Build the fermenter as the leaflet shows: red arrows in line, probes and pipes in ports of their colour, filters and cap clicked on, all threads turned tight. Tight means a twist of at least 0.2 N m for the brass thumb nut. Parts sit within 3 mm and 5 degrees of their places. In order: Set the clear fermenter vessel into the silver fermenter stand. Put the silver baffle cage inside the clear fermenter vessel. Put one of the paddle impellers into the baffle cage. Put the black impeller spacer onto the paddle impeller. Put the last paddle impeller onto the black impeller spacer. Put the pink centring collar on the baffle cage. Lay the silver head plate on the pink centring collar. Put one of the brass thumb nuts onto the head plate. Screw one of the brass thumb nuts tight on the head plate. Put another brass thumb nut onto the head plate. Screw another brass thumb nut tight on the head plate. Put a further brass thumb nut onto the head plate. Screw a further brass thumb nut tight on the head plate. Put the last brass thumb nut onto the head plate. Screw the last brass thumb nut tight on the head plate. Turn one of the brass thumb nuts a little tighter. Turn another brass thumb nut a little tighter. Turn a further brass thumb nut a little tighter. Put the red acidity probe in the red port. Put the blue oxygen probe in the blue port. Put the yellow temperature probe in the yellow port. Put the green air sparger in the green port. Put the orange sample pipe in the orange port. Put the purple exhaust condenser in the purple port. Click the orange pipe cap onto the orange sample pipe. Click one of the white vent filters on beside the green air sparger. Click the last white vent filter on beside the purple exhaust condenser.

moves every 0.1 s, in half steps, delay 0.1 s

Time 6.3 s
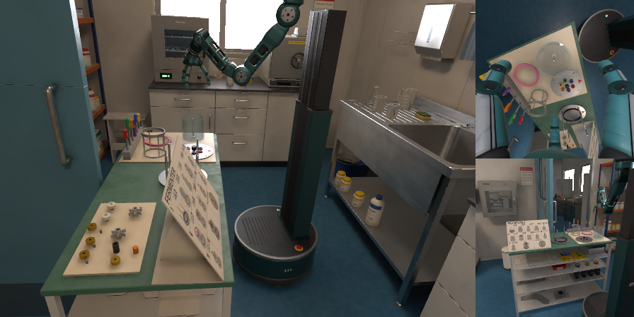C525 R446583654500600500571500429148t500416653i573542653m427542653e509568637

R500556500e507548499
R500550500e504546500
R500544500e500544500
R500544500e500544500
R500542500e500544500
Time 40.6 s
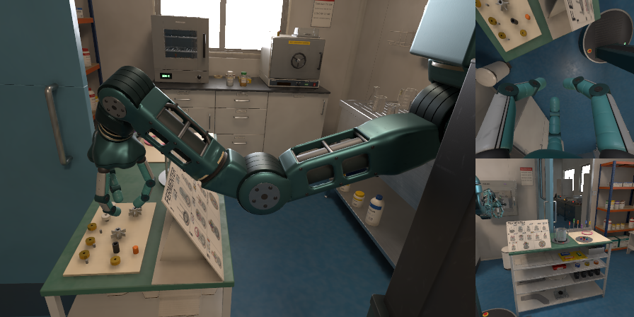C525 R448584376500600501568500427033t500475653i521512652m478512652e514565367

hold
hold
hold
hold
hold
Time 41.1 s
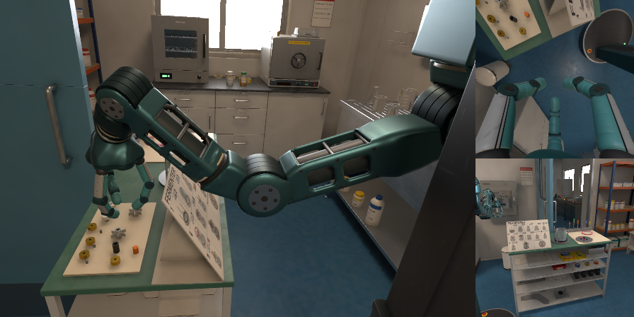C525 R448584375500600500569500427033t500475653i521512652m478512652e514565365

B500500498
B499500493
B498500486
B497500477
B496500469
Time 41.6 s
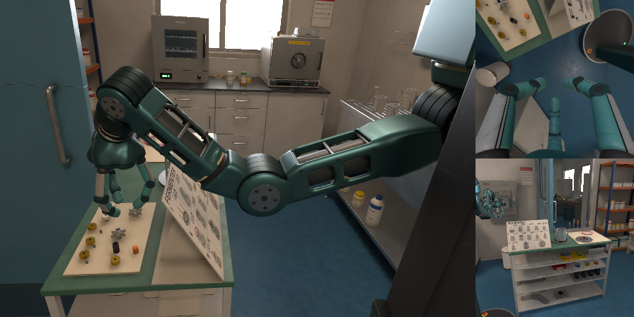C525 R448584377500600500567500426033t500475653i521512652m478512652e514565366

R502500502 B494500461
B493500454
B492500446
B492500440
B491501434
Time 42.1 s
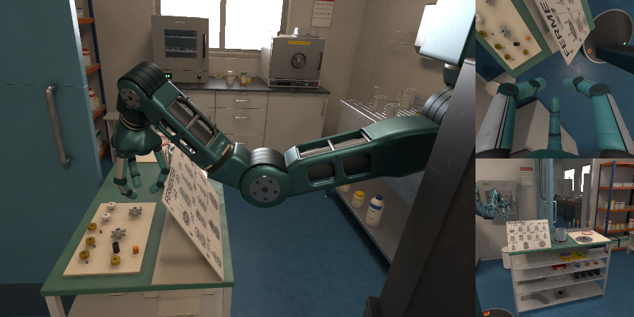C525 R454584397500600500554500416033t500475653i521512652m478512652e518565377

R500500502 B490501429
B489501424
B489501420
B489501416
B488501414
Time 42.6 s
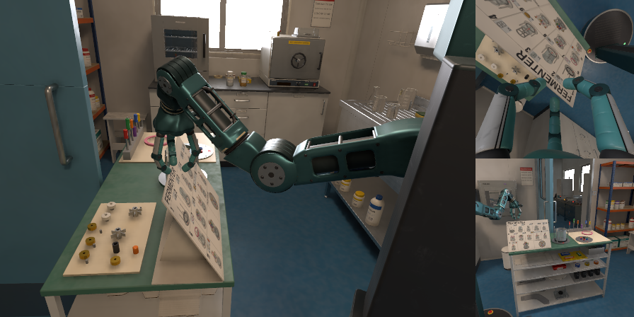C525 R467584423500600500533500406033t500475653i521512652m478512652e524565388

R503498501 B487501412
B487501411
B488501410
B488501410
B488501411
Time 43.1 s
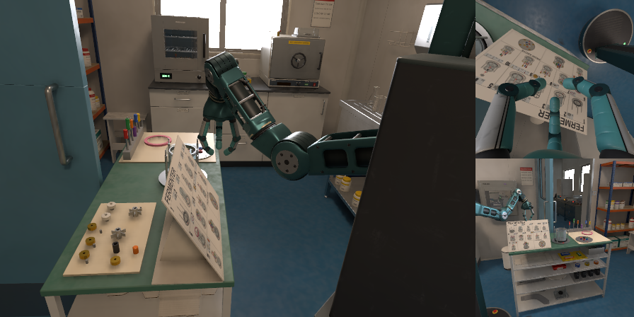C525 R494584451500600500503500400033t500475653i521512652m478512652e537565400

B488501414
B488501417
R499500499 B488501420
B489501424
B490501430
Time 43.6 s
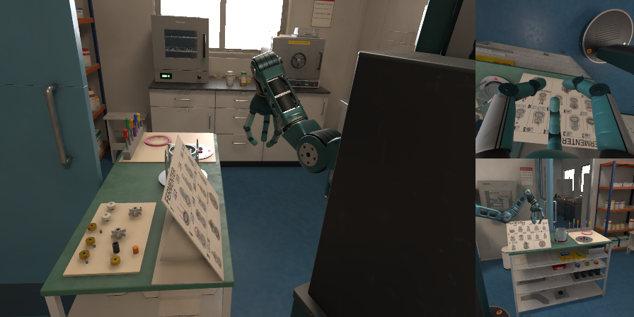C525 R527584470500600500473500404033t500475653i521512652m478512652e553565408

B491501436
R500500500 B492501442
B493501448
R498500499 B494501455
B495501463
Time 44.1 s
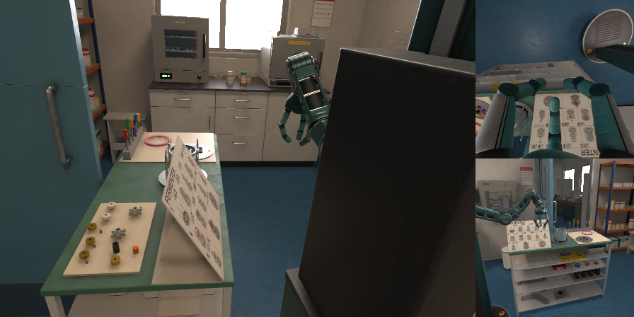C525 R557584477500600500451500413033t500475653i521512652m478512652e568565411

B496500471
B497500479
R498500499 B498500487
B498500495
B495500500
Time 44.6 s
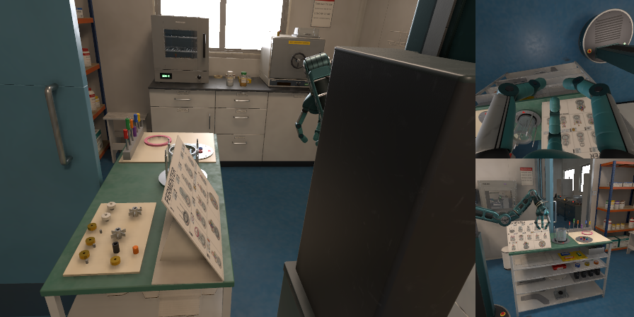C525 R566584477500600500444500417033t500475653i521512652m478512652e571565411

R498500499 B488500503
B479500506
B470500509
B461500511
B454500513
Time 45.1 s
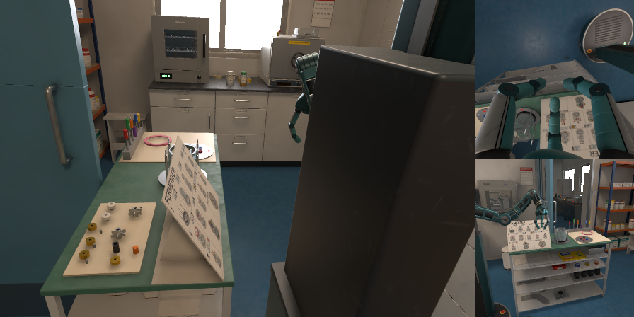C525 R555584476500600500445500417033t500475653i521512652m478512652e558565409

B447499514
B441499516
B436499516
B432499516
B428499517
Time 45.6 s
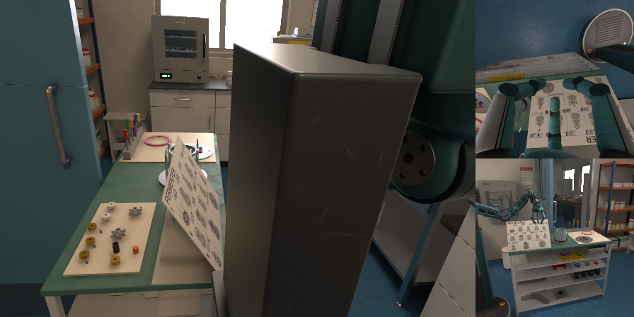C525 R523584471500600500449500414033t500475653i521512652m478512652e532565405

B425499517
B424499518
B425499518
B426499518
B427499518
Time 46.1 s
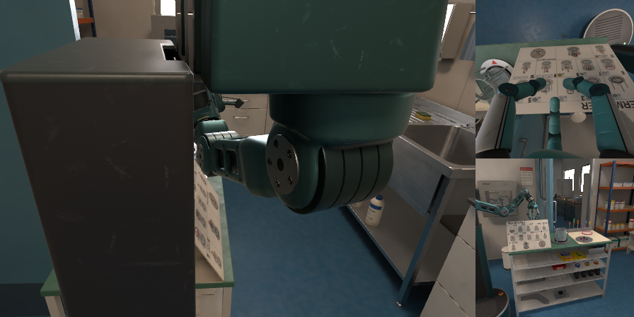C525 R473584460501600500455500411033t500475653i521512652m478512652e482565394

B430499517
B434499516
B440499514
B445499513
B452499511
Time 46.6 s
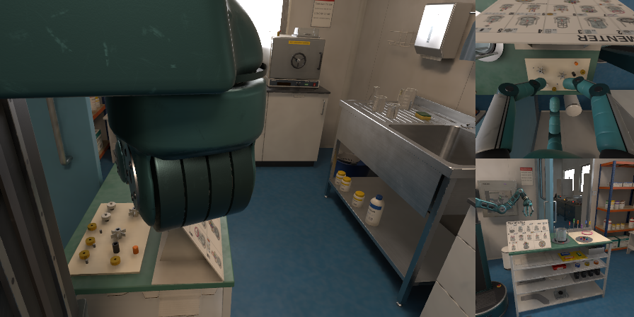C525 R432584449501600500460500408033t500475653i521512652m478512652e447565383

B460499509
B468500506
B476500504
B485500503
B494500502
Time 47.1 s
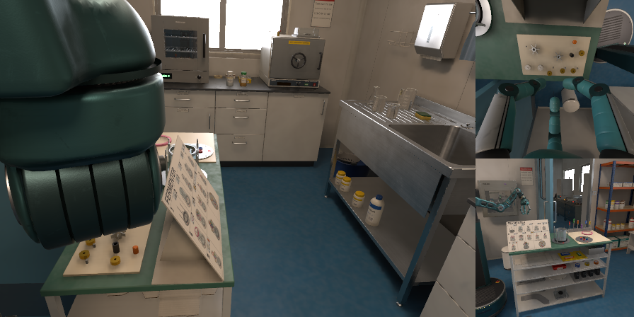C525 R412584442501600500462501407033t500475653i521512652m478512652e432565378

hold
hold
hold
hold
hold
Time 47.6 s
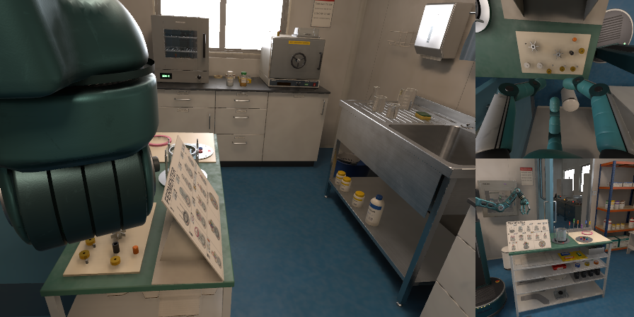C525 R411584442500600500463500407033t500475653i521512652m478512652e430565378

hold
hold
hold
E508500
E530500
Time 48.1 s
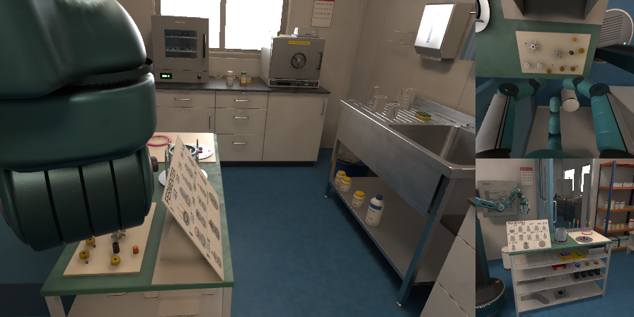C525 R411584442500600500463500407033t500475653i521512652m478512652e430565378

E563500
E598500
E626500
E641500
E641500
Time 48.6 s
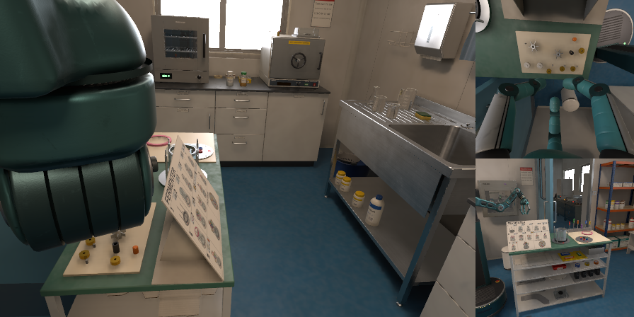C525 R411584442500600500463500407033t500475653i521512652m478512652e430565378

E625500
E595500
E558500
hold
hold
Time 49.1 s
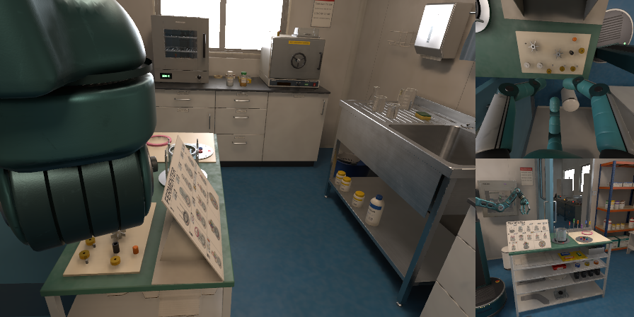C525 R411584442500600500463500407033t500475653i521512652m478512652e430565378

hold
hold
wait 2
R502520498500498500500
R504544496500496500500
R508576494500494500500
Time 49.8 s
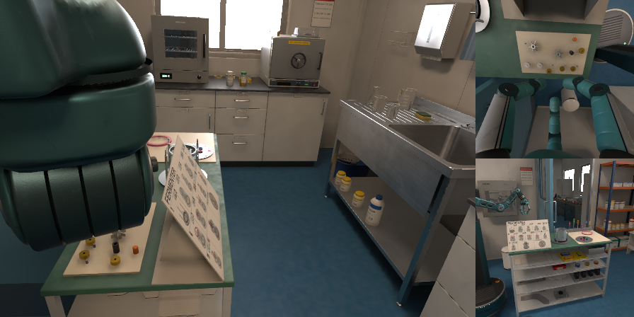C525 R411585442500600500463500407033t500475653i521512652m478512652e430566378

R508596494500494500500
R510612491500492500500
R510614491500492500500
R510616491500492502500
R510616493500492502500
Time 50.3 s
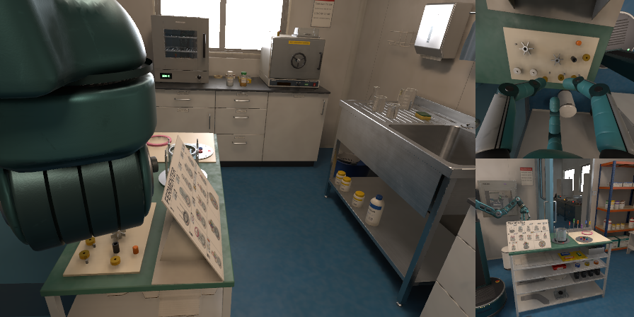C525 R413613440501600500470500405033t500475653i521512652m478512652e436583369

R510614493500492500500
R508608494500492500500
R506588494
R504562496502496502500
R502532498
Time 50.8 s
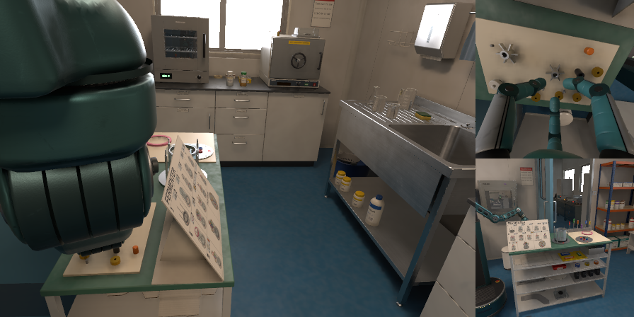C525 R415637438500600499475499403033t500475653i521512652m478512652e440591364

hold
hold
hold
hold
R500516500
R498530500
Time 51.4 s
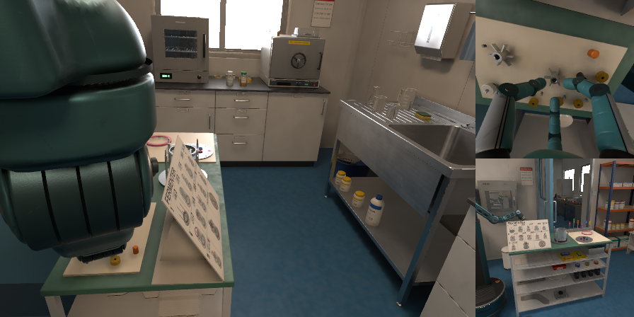C525 R415641438500600500476500403033t500475653i521512652m478512652e441592362

R500536498
R500532500
R500532500
R500528500
R500518500
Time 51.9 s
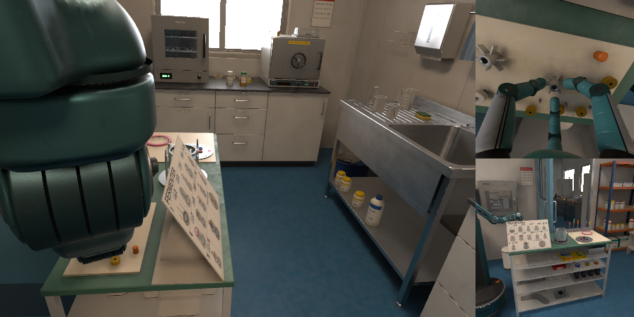C525 R415650438500600500476500403033t500475653i521512652m478512652e441593362

hold
hold
hold
Rt500506499i496498500m504498500
hold
Rt500505500
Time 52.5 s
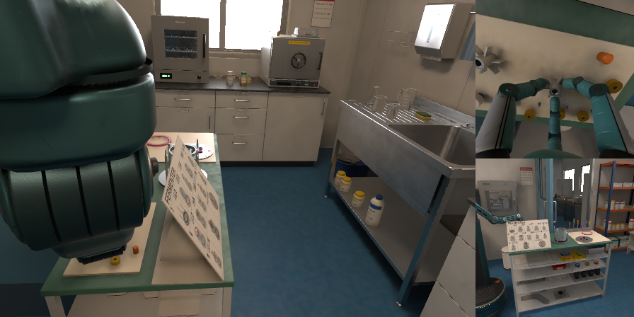C525 R415652438500600500476500403027t500479652i519511652m481511652e441593362

Rt500504500i496498500m504498500
Rt500504500i496498500m504498500
Rt500505500i496498500m504498500
Rt500504500i496498500m504498500
Rt500504500i496498500m504498500
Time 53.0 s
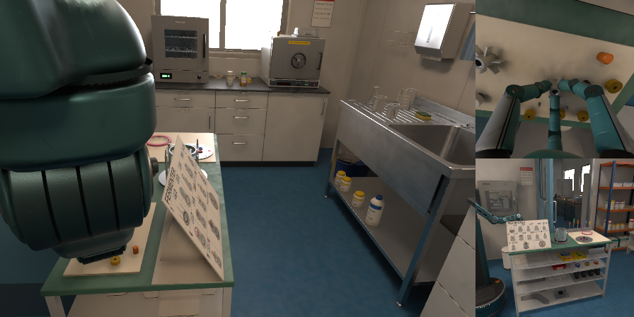C525 R415652438500600500476500403017t500484652i515508652m485509652e441593362

Rt500499500i496498500m504498500
Rt500502499i497498499m503499499
Rt500507497i493496496m507496496
Rt500512495i488493493m512493493
R500488500t500512494i487492492m513492492
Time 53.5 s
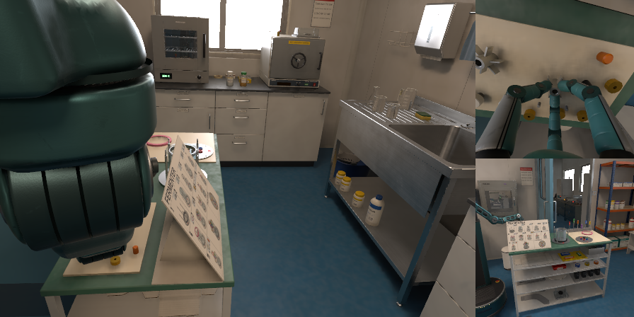C525 R415652438500600500476500403013t500486652i513507652m487507652e441593362

R500468500
R504440502
R510418503500502498500t500510495
R516400505500504500500
R520390507500506500500
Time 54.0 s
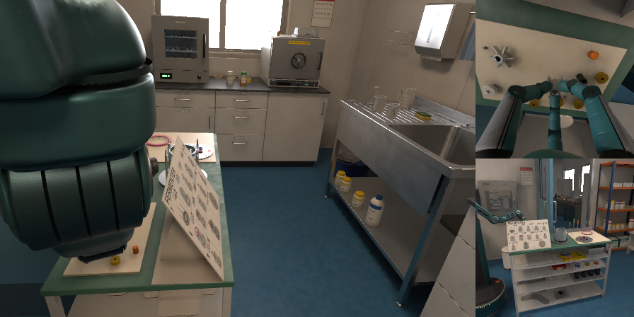C525 R416639439500600500475500403012t500486652i513507652m487507652e441592362

R527386509498506500500
R531384510498506498500
R539390512498508500500
R553396515500512500500
R563400518500514500500
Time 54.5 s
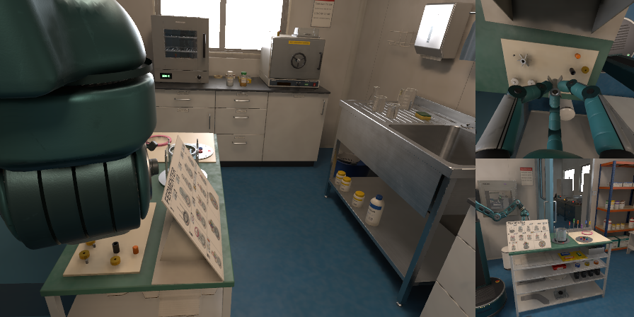C525 R426608442499600500468500405012t500486652i513507652m487507652e442583372

R565400518498514498500
R563400516498512498500
R563400516500512500500
R573412518500516500500
R589436519500520500500
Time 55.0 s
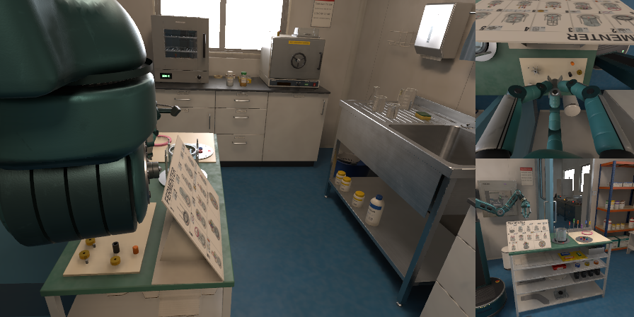C525 R441585446500600500458500409012t500486652i513507652m487507652e446573381

R603464520500522500500
R613484520500522500500
R615504518500522498500
R611522516500522498500
R605544512500522500500
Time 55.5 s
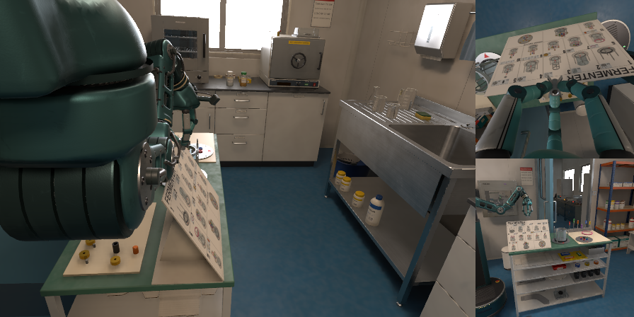C525 R470580451500600500440500420012t500486652i513507652m487507652e463566387

R599560508500520500500
R595572507500518500500
R592574505500518498500
R590576505502518498500
R584578501502518500500
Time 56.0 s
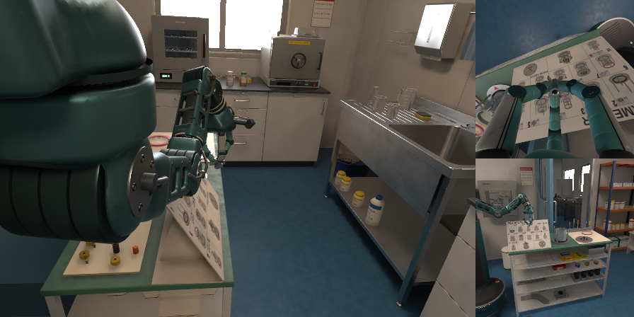C525 R495598453500600499427500431012t500486652i513507652m487507652e476572384

R572570500502514500500
R554554499500510500500
R532534500500506498500
R514516499
hold
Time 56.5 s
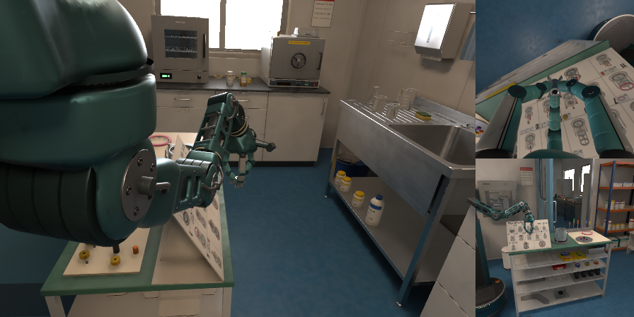C525 R507610453500600499422499437012t500486652i513507652m487507652e481574381

R498498500502500500500
hold
hold
B504500497
B514500488
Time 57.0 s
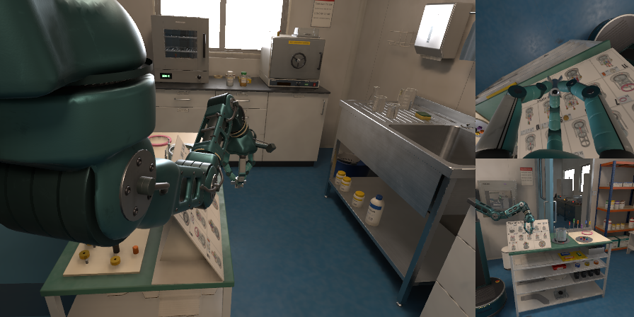C525 R507610453500600500422500438012t500486652i513507652m487507652e482575381

R502500500 B530499475
R510502499 B545498462
B555498453
R516504500 B560497450
Ri488491492m512492492 B560497450
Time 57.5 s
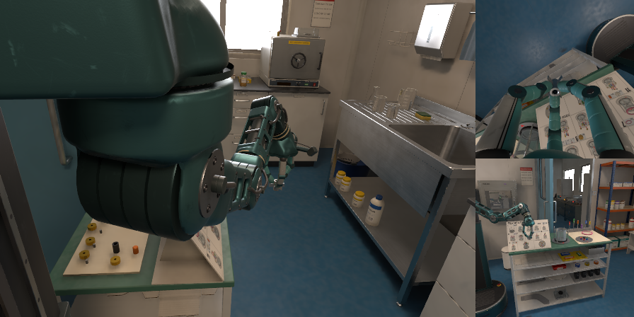C525 R542610451500600500415500447012t500486652i513507652m487507652e505575382

B554498455
Ri488491492m512492492 B543499465
R491496498i488492492m512492493 B529499476
Ri488492492m512492493 B513500489
R490498501i488492493m512492493 B505500501
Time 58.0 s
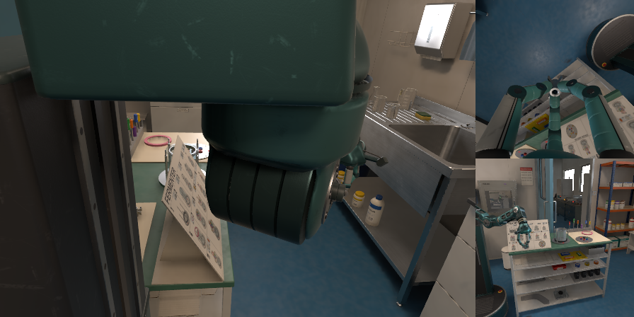C525 R584610444499600500409499458012t500486652i513507652m487507652e541575380

R488496502i488492493m512492493 B506500510
Ri488491493m512492493 B513500516
Ri488491493m512492493 B519500523
R511504501i488491493m512492493 B525500529
Ri488491493m512492493 B531501536
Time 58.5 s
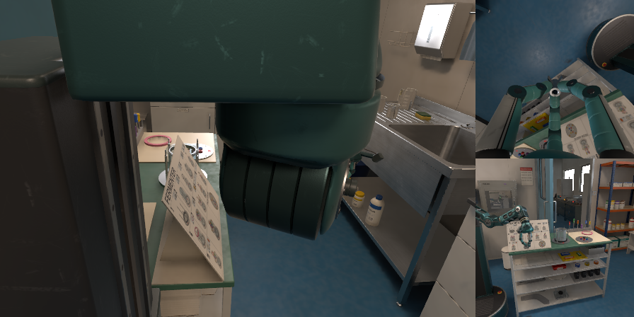C525 R581610449500600500411500454012t500486652i513507652m488507652e542575383

Ri488491493m512492493 B537501543
R494498501i488491493m512492493 B541502548
Ri488491493m512492493 B546502553
Ri488491493m512492493 B551502558
Ri488491493m511492493 B556503563
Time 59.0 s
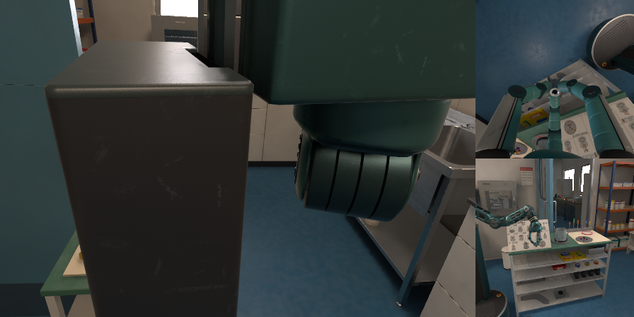C525 R577610466500600500420500440012t500486652i513507652m488507652e549575393

R502502502i488491493m511492493 B559504569
Ri488491493m511492493 B563504573
Ri488491493m511492493 B566505575
Ri488491493m511492493 B570505580
Ri488491493m511492493 B572506583
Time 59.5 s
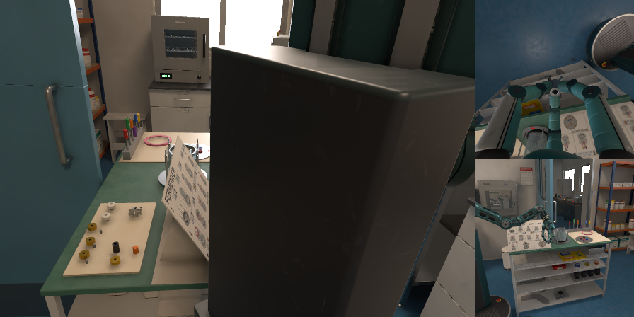C525 R566610490500600500438500422012t500486652i513507652m487507652e557575412

Ri488491493m511491493 B574506584
Ri488491493m511491493 B576506587
Ri488491493m511491493 B578506587
Ri488491493m511491493 B579507589
Ri488491493m511491493 B579507591
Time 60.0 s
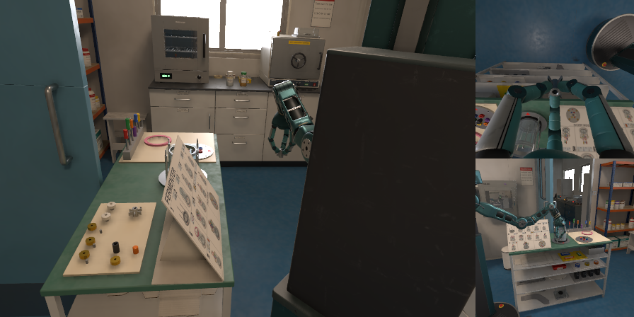C525 R546610515500600500464500407012t500486652i513507652m487507652e560575437

R497500501i488491493m511491493 B579507590
Ri488491493m511491493 B579507589
Ri488491493m511491494 B578507588
Ri488491493m511491494 B577507587
Ri488491493m511491493 B576506584
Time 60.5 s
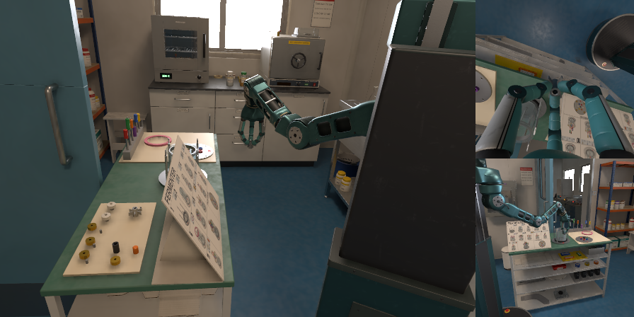C525 R516610533500600500496500400012t500486652i513507652m487507652e555575464

Ri488491493m511491493 B573506582
Ri488491493m511491493 B571506580
Ri488491493m511491493 B568506578
R499500498i488491493m511491493 B565505572
Ri488491493m511491493 B561505568
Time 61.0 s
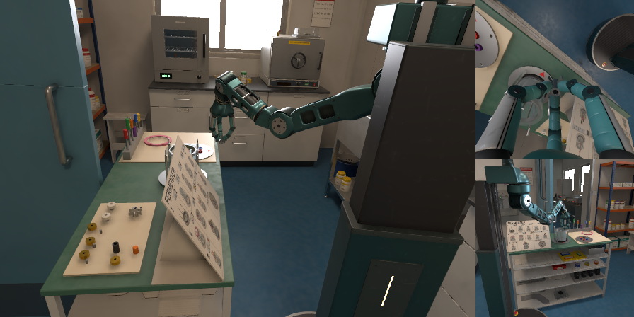C525 R486610540500600500525500403012t500486652i513507652m487507652e543575486

Ri488491493m511491493 B557504564
Ri488491493m511491493 B553504559
Ri488491493m511491493 B548503553
R499498498i488491493m511491493 B544503548
Ri488491493m511491493 B538503541
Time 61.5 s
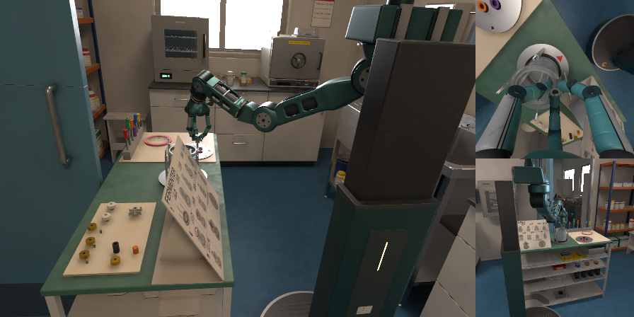C525 R463610540500600500546500411012t500486652i513507652m487507652e530575500

R502498500i488491493m511491493 B533502535
Ri488491493m511491493 B528502527
Ri488491493m511491493 B523501520
Ri488491493m511491493 B517501514
R502498502i488491493m511491493 B510501508
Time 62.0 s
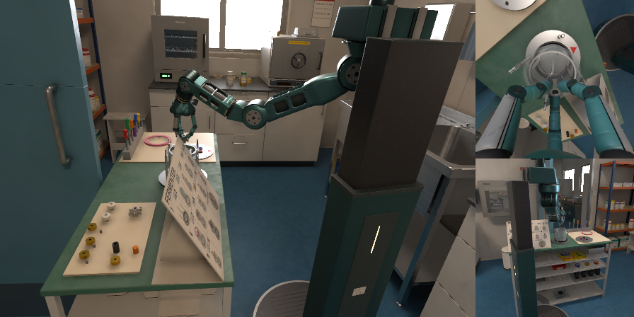C525 R450610538500600500556500417012t500486652i513507652m487507652e521575506

Ri488491493m511491493 B505501505
Ri489491493m511491493
Ri489491493m511491493
Ri489491493m511491493
Ri489491493m511491493
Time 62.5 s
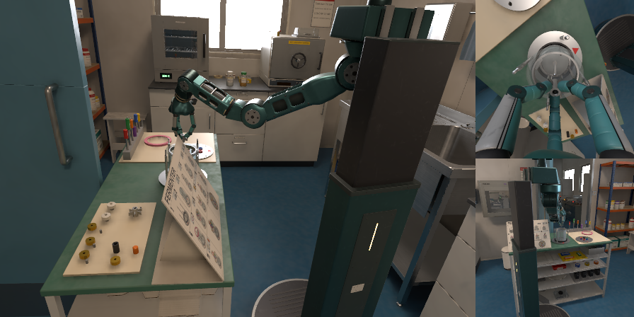C525 R450610538500600500557500418012t500486652i513507652m487507652e520575508

Ri489491493m511491493
Ri489490493m511491493
Ri489490493m511491493
Ri489490493m511491493
Ri489490493m511491493
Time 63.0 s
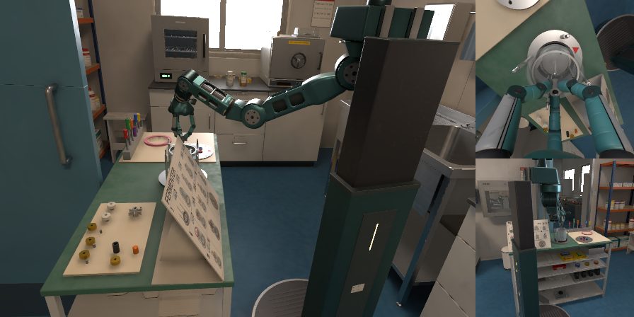C525 R449610538500600500557500418012t500486652i513507652m487507652e520575508

R500500500i489490493m511491493
Ri489490493m511491493 B500500500
R500504500i489490493m511491493
R502510500500498500500i489490493m511491493
R502516500i489490493m511491493
R500514500i489490493m511491493
R500508500i489490493m511491493
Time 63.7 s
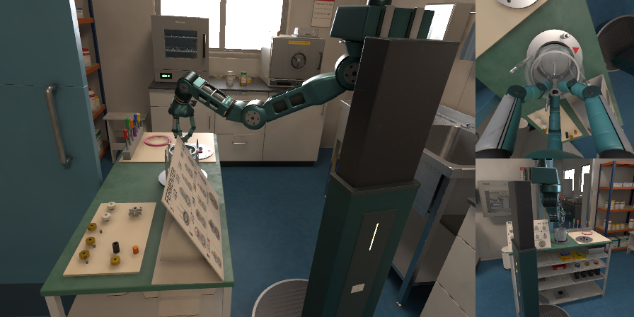C525 R449612538500600500558500419012t500486652i513507652m487507652e520576508

Ri489490493m511491493
Ri489490493m511491493
Ri489490493m511491493
R500506500i489490493m511491493
R500522500i489490493m511491493
R500536502i489490493m511491493
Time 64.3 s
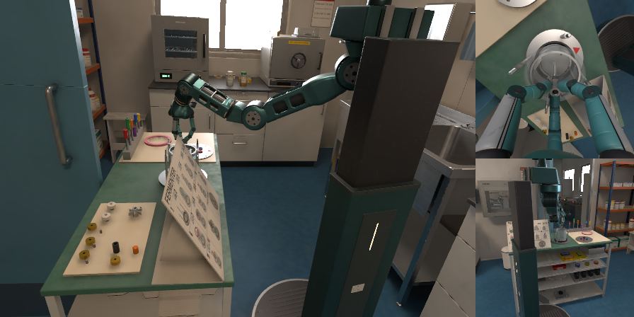C525 R449613538500600500558500419012t500486652i513507652m487507652e520576508

R500534502i489490493m511491493
R500526502i489490493m511491493
R500518500i489490493m511491493
R502516500i489490493m511491493
Ri489490493m511491493
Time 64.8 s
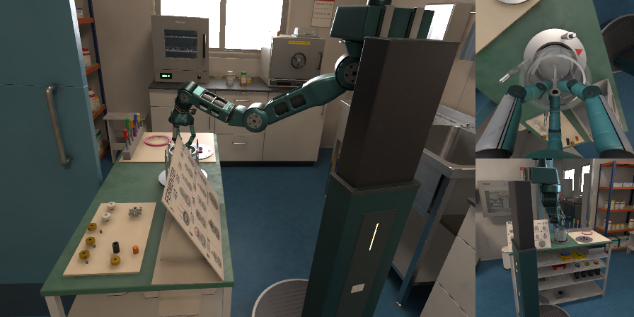C525 R449621538500600500558500419012t500486652i513507652m487507652e522579507

Ri489490493m511491493
Ri489490493m511491493
Ri489490493m511490493
R500508500i489490493m511490493
R500526500i489490493m511490493
R500542500i489490493m511490493
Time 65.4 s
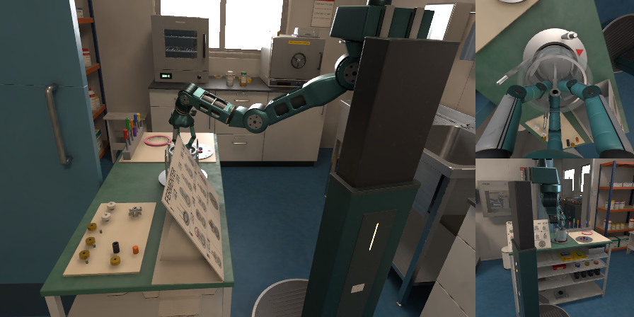C525 R449622538500600500558500419012t500486652i513507652m487507652e522579507

R500544500i489490493m511490493
R500534500i489490493m511490493
Ri489490493m511490493
Rt500511495i489490493m511490493
R500498500i489490493m511490493
